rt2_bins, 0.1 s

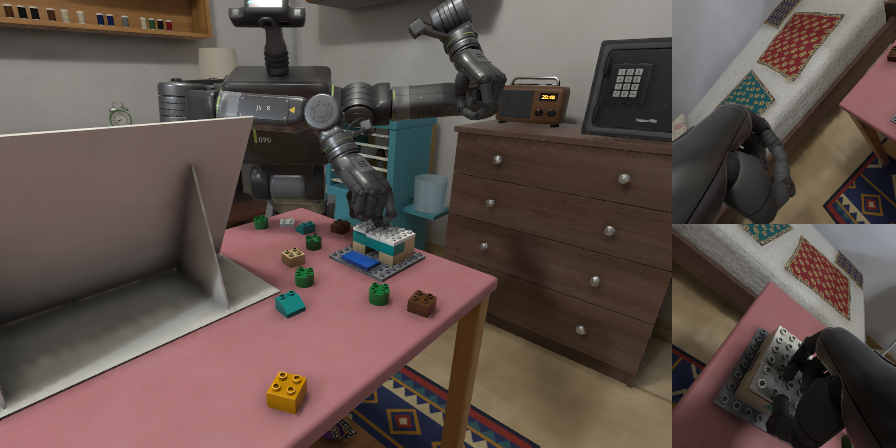R 547 242 51, 1 1 -100, 68 73 1, 8, tips 17 31 107, 18 62 108, 6 45 63, -10 43 56, -22 42 51. L 435 441 233, 0 0 -100, -87 -49 0, 0, tips 17 -42 104, 19 -52 106, 7 -44 65, -10 -42 58, -22 -41 53. Base. Camera 1223 198 317, -93 -3 -36, -3 100 0

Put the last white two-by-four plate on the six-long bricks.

0 128 128 129 128 128 128 255 128 126 129 128 130 129 128 128 128 128 128 128 128 128 128 128 128 128 128 128 128 254 128 132 130 128 125 131 128 128 126 128 128 128 128 127 127 128 128 128
